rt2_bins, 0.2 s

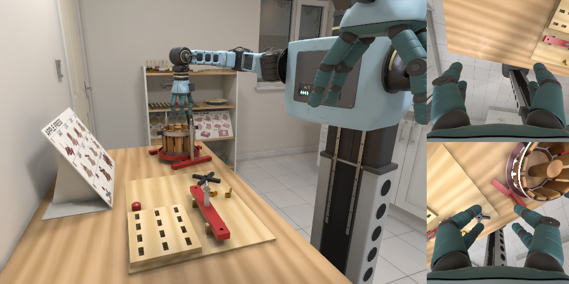R 314 -489 1022, -1 -2 -100, -72 -69 2, 52, tips 19 -34 131, 19 34 131, -19 34 131, -19 -34 131. L 409 291 1167, 0 0 -100, 0 -100 0, 112, tips 19 66 131, 19 -66 131, -19 -66 131, -19 66 131. Base. Camera 744 470 1212, -49 -82 -28, -86 51 0

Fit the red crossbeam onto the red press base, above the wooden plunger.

0 140 169 126 128 128 97 137 128 128 128 128 128 128 128 128 128 128 128 128 128 128 128 128 128 128 0 128 128 128 128 128 128 128 128 128 128 128 128 128 128 128
